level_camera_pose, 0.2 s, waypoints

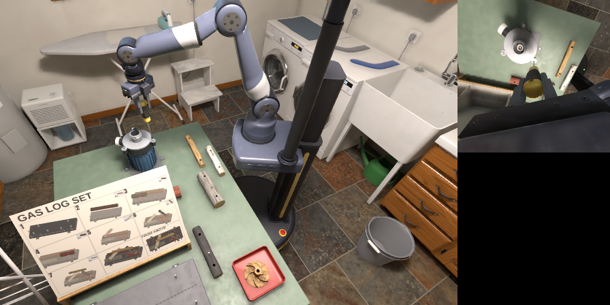R -305 596 771, -1 100 0, 54 1 84, 31. Base. Camera 1724, 3 74 68, 100 -5 0
R424649443499600500554501584031 B500500500

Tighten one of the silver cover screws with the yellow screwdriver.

R424650443500600500577500564022
